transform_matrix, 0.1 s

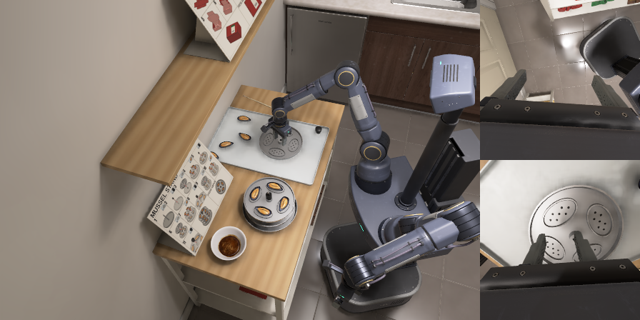R 423 -419 88, 0 0 -100, 50 -87 0, 46. L 377 343 181, 6 -6 -100, -70 -71 0, 110. Base. Camera 664 682 1503, -2 -59 -81, -98 16 -10
right matrix: 0.866 0.501 0.000 0.423 0.501 -0.866 0.002 -0.419 0.002 -0.002 -1.000 0.088; gripper: 0.046
left matrix: 0.711 -0.700 0.064 0.377 -0.698 -0.714 -0.061 0.343 0.089 -0.001 -0.996 0.181; gripper: 0.110
base: 0.000 0.000 0.000

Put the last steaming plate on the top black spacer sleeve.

right matrix: 0.866 0.501 0.001 0.412 0.501 -0.866 -0.001 -0.455 0.000 0.002 -1.000 0.074
left matrix: 0.711 -0.700 0.064 0.377 -0.698 -0.714 -0.062 0.343 0.089 -0.001 -0.996 0.181
